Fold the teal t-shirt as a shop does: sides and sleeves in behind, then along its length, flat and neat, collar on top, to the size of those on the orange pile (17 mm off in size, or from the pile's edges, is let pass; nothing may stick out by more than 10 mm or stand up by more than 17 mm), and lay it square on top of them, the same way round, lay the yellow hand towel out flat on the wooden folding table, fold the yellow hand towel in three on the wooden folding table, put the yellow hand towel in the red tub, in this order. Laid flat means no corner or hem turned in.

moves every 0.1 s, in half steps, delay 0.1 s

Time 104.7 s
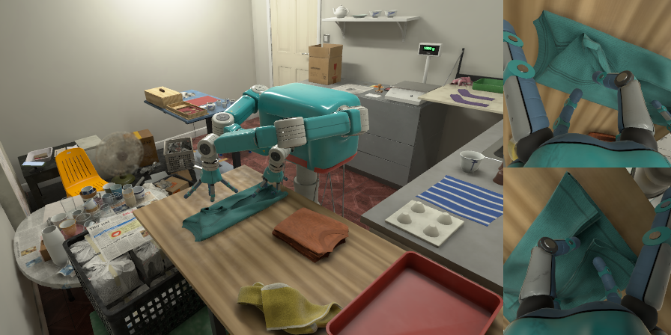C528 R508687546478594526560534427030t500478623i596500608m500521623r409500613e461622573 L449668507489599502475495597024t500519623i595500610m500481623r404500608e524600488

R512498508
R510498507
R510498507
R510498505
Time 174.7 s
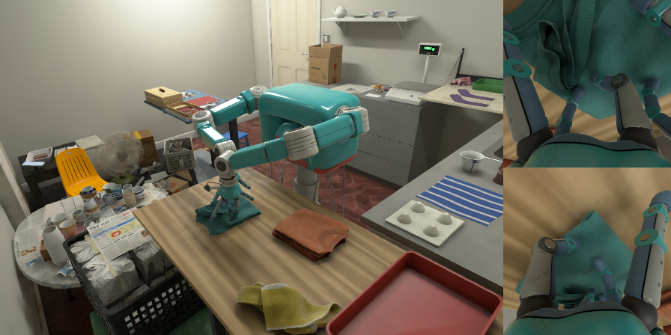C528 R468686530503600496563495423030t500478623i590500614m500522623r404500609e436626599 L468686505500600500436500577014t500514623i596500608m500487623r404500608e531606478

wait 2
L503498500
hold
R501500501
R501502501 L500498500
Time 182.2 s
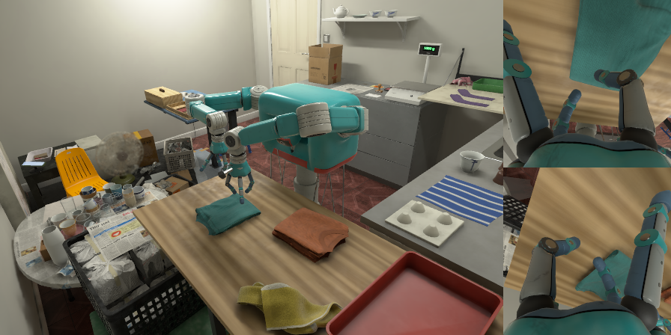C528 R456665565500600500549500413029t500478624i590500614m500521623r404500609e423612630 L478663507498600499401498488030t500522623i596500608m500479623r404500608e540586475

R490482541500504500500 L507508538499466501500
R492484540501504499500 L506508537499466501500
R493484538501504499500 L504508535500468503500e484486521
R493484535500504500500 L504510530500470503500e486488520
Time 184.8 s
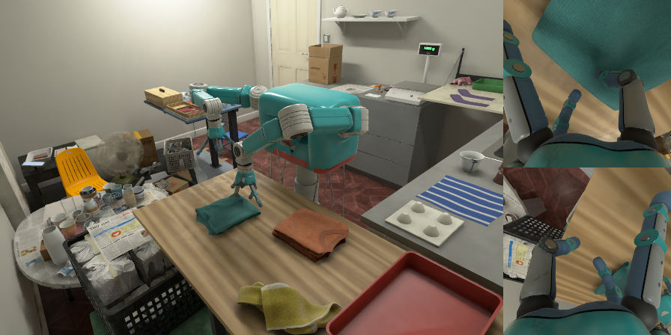C528 R451657586500600500542500409029t500478624i590500614m500521623r404500609e424605654 L481685525494600495421493440030t500522623i596500608m500479623r404500608e528591486

L503520500500502500500
L501514501
hold
hold
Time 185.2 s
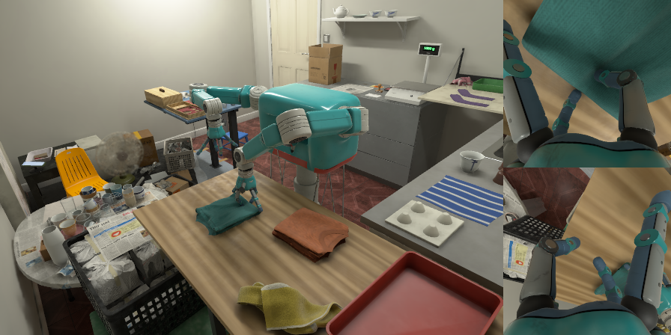C528 R451657586500600500542500409029t500478624i590500614m500521623r404500609e424605654 L481690525494600496420493441030t500522623i596500608m500479623r404500608e527595486

hold
hold
Lt500500501
hold
hold
L501498501
hold
hold
hold
hold
hold
hold
Lt500501500
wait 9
Lt500500499
hold
hold
L500500500
L500502500t500500501
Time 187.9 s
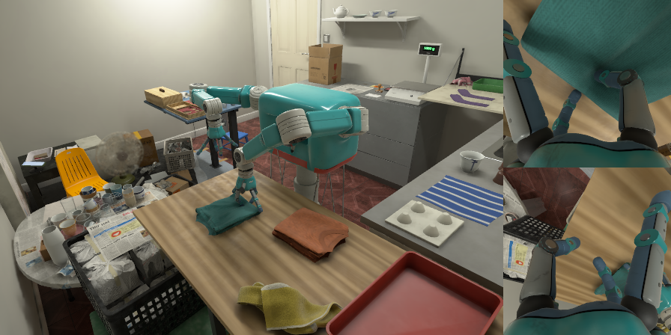C528 R451657586500600500542500409029t500478624i590500614m500521623r404500609e424605654 L481690526494600496420493441030t500522622i596500608m500479623r404500608e527595486

L500504500
L500504500
hold
Lt500502501
L501502501500502500500
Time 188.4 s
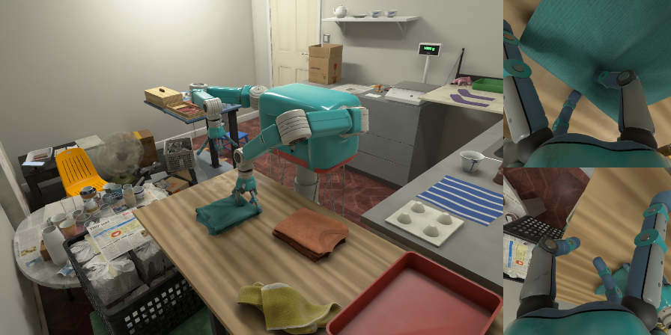C528 R451657586500600500542500409029t500478624i590500614m500521623r404500609e424605654 L481691525494600495420493441028t500520622i596500608m500479623r404500608e527595486

hold
Lt500503502
Lt500490502i502500498m500507501r498500498
Lt500483496m500514494
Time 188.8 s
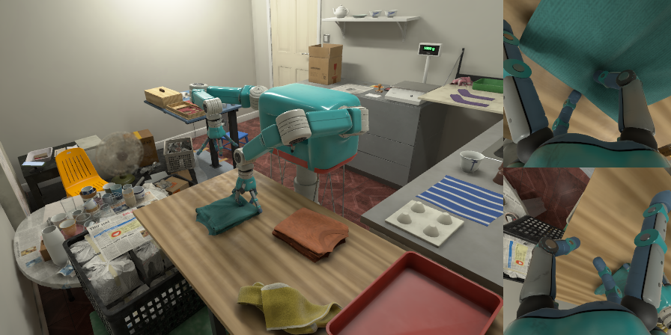C528 R451657586500600500542500409029t500478624i590500614m500521623r404500609e424605654 L481691525494600495419492441027t500519623i597500608m500479624r404500608e527595486

Lt500482494m500515493
Lt500479489m500515492
Lm500512494
hold
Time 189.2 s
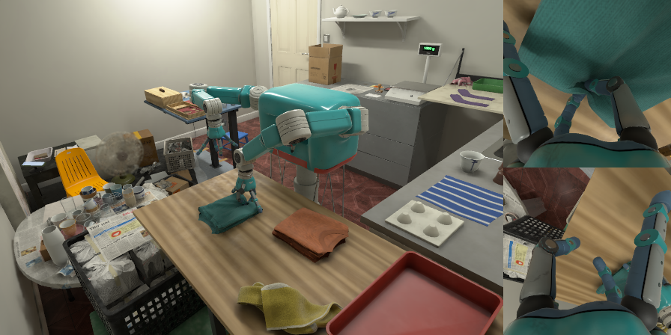C528 R451657586500600500542500409029t500478624i590500614m500521623r404500609e424605654 L480691525494600495419492441002t500504619i598500607m500489620r402500606e526595486

Lm500512494
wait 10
L503494500
L501486499
L500476500
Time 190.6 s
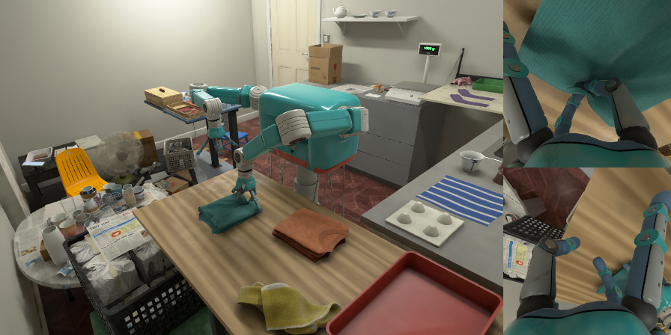C528 R451657586500600500542500409029t500478624i590500614m500521623r404500609e424605654 L481690525494600496419493441001t500504620i598500607m500489620r402500606e527595486

L499470499
L499468499
L499468499
L497464500
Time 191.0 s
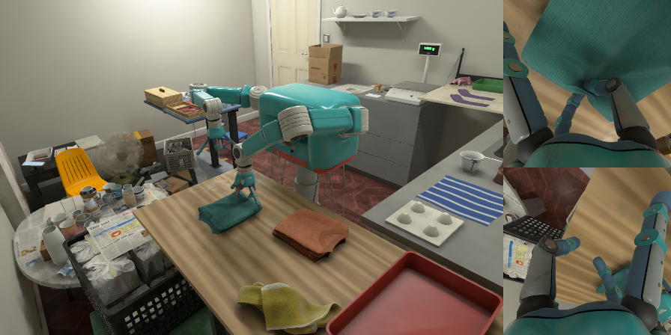C528 R451657586500600500542500409029t500478624i590500614m500521623r404500609e424605654 L480685525494600496419493441001t500504620i598500607m500489620r402500606e528592485

L497462500
L499464499501500499500
L499466499
L499468499
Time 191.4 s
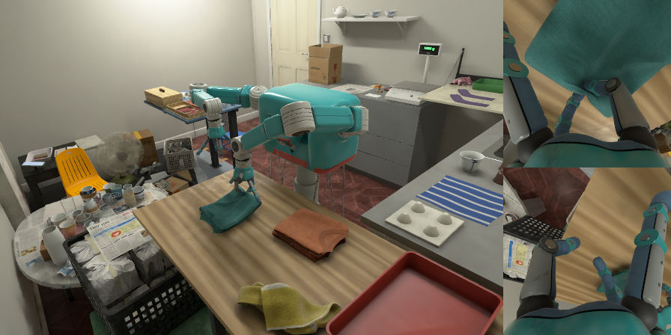C528 R451657586500600500542500409029t500478624i590500614m500521623r404500609e424605654 L479677524495600496419493441001t500504620i598500607m500489620r402500606e530587484

L499470499
L500474500e504482504
L499478501
L500486500
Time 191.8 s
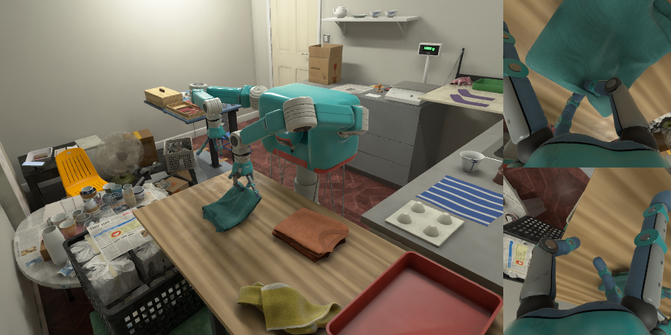C528 R451657586500600500542500409029t500478624i590500614m500521623r404500609e424605654 L479671524495600496419493441001t500504620i598500607m500489620r402500606e531584485

L500494500
hold
hold
hold
hold
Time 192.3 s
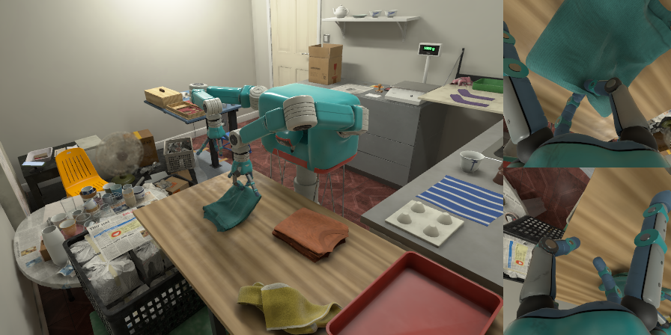C528 R451657586500600500542500409029t500478624i590500614m500521623r404500609e424605654 L479671524495600496419494441001t500504620i598500607m500489620r402500606e532584485

L500490500
L499480499
L497470497500498500500
L496468496
L496464496501500499500
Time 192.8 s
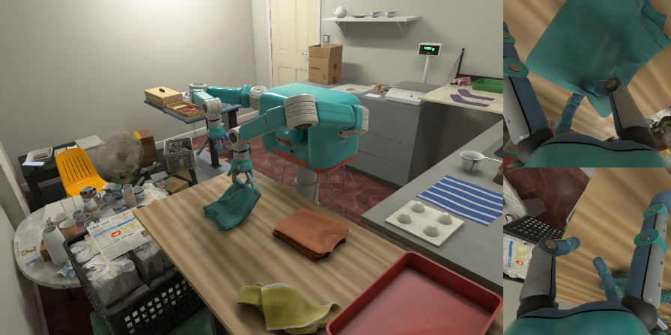C528 R451657586500600500542500409029t500478624i590500614m500521623r404500609e424605654 L478668523495600496420494441001t500504620i598500607m500489620r402500606e532582484

L494460497
L493458496
L494458494
L493456496
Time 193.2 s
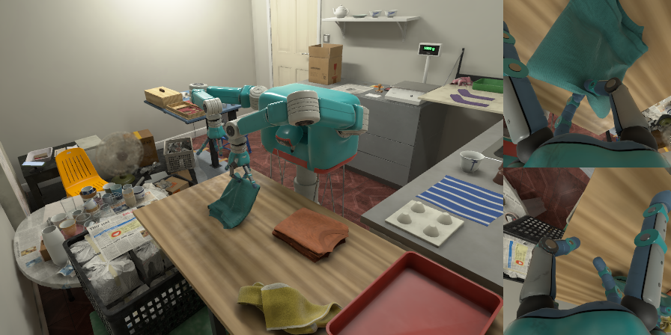C528 R451657586500600500542500409029t500478624i590500614m500521623r404500609e424605654 L477660522496600497420495441001t500504620i598500607m500489620r402500606e534579484

L493458496501500499500
L493460496
L494460494
L496462496
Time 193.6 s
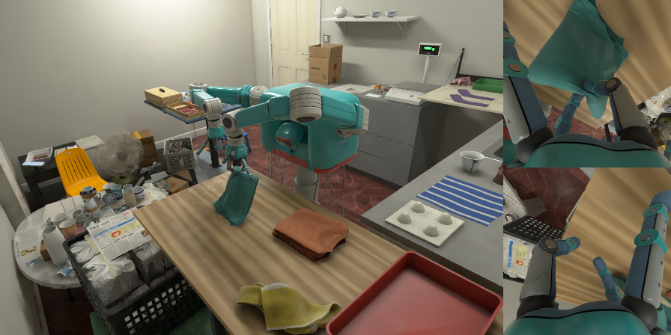C528 R451657586500600500542500409029t500478624i590500614m500521623r404500609e424605654 L475651521496600498419496441001t500504620i598500607m500489620r402500606e536576484

L496464496
L497470497501500499500
L497476500
L500486500
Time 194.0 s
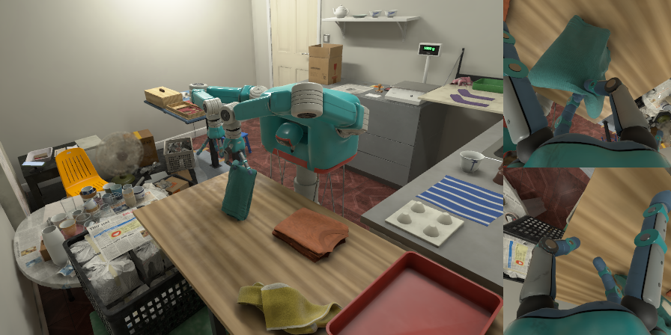C528 R451657586500600500542500409029t500478624i590500614m500521623r404500609e424605654 L474645520497600498419496441001t500504620i598500607m500489620r402500606e537574485

L501494501
hold
hold
hold
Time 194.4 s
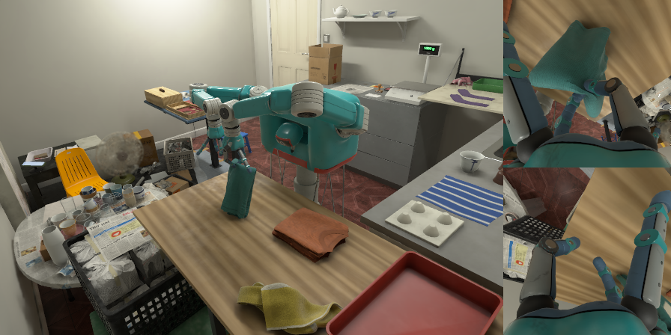C528 R451657586500600500542500409029t500478624i590500614m500521623r404500609e424605654 L473643520497600498419497441001t500504620i598500607m500489620r402500606e537574485

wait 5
L501486499
L503474494500504497500
L504464493500506497500
L504460493501506499500
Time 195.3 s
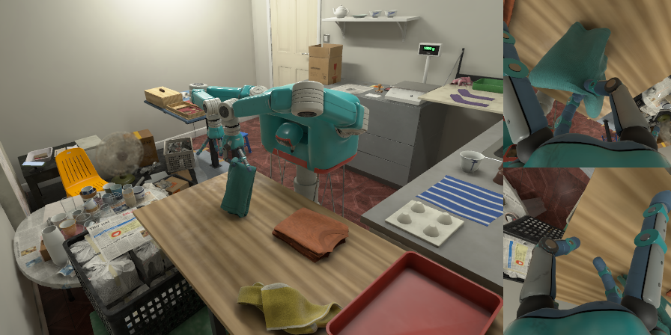C528 R451657586500600500542500409029t500478624i590500614m500521623r404500609e424605654 L474641519498600498419497442001t500504620i598500607m500489620r402500606e537573485

L504460490501506499500
L507462487500508497500
L508466486500510497500
L511474486501512499500
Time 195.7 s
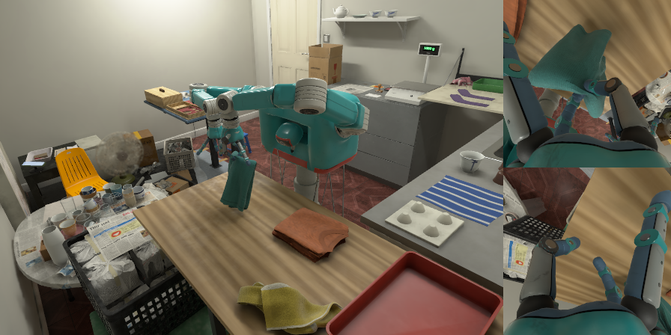C528 R451657586500600500542500409029t500478624i590500614m500521623r404500609e424605654 L474633517499600499416499446001t500503620i598500607m500489620r402500606e540571484

L513478484501518499500
L516482482500522500500
L517482480500522500500
L520482480500524500500
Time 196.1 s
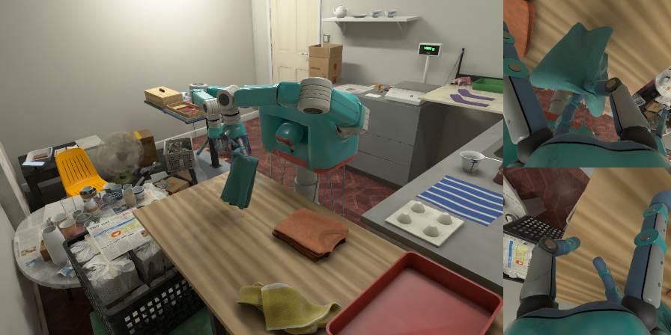C528 R451657586500600500542500409029t500478624i590500614m500521623r404500609e424605654 L477628512500600500409500459001t500503620i598500607m500489620r402500606e544570481

L521484479500524500500
L524486476500524500500
L525486474500526500500
L527486473500526500500
